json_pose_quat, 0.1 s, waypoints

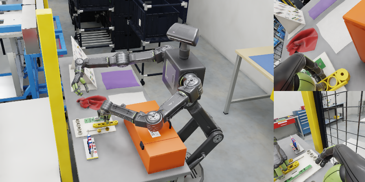R 637 -137 142, -39 64 -66, 79 60 12, 40, tips 15 19 125, 24 74 125, 7 74 125, -10 40 66, -22 39 59. L 522 52 25, -1 -1 -100, -3 100 -1, 2, tips 15 -37 124, 24 -54 126, 7 -55 125, -10 -41 59, -21 -41 53. Base. Camera 758 1541 1257, -23 -80 -55, -97 25 3
{"right": {"position": [0.637, -0.137, 0.142], "rotation": [0.340, -0.383, -0.828, -0.228], "gripper": 0.040, "thumb": [0.015, 0.019, 0.125], "index": [0.024, 0.074, 0.125], "middle": [0.007, 0.074, 0.125], "ring": [-0.010, 0.040, 0.066], "little": [-0.022, 0.039, 0.059]}, "left": {"position": [0.522, 0.052, 0.025], "rotation": [0.003, 0.014, -1.000, 0.003], "gripper": 0.002, "thumb": [0.015, -0.037, 0.124], "index": [0.024, -0.054, 0.126], "middle": [0.007, -0.055, 0.125], "ring": [-0.010, -0.041, 0.059], "little": [-0.021, -0.041, 0.053]}, "base": [0.000, 0.000, 0.000]}

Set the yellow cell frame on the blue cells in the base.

{"right": {"position": [0.637, -0.136, 0.142], "rotation": [0.343, -0.385, -0.824, -0.234], "middle": [0.007, 0.074, 0.126], "ring": [-0.010, 0.041, 0.066], "little": [-0.021, 0.038, 0.058]}, "left": {"position": [0.517, 0.051, 0.024], "rotation": [0.004, 0.016, -1.000, 0.002], "gripper": 0.001, "thumb": [0.016, -0.044, 0.122], "index": [0.023, -0.051, 0.124], "middle": [0.006, -0.053, 0.124], "little": [-0.021, -0.040, 0.054]}}
